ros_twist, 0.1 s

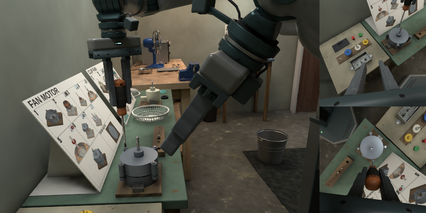R 603 -65 230, 0 0 -100, 93 37 0, 32. L 519 221 229, 45 -36 -82, -62 -78 0, 35. Base. Camera 603 570 403, -16 -94 -30, -98 18 -5

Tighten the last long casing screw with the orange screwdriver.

right_twist: {linear: {x: 0.000, y: 0.000, z: 0.000}, angular: {x: 0.01, y: -0.01, z: -2.15}}
right_gripper: {position: 0.022}
left_twist: {linear: {x: 0.000, y: 0.000, z: 0.000}, angular: {x: 0.00, y: 0.00, z: 0.00}}
left_gripper: {position: 0.035}
cmd_vel: {linear: {x: 0.000, y: 0.000}, angular: {z: 0.00}}
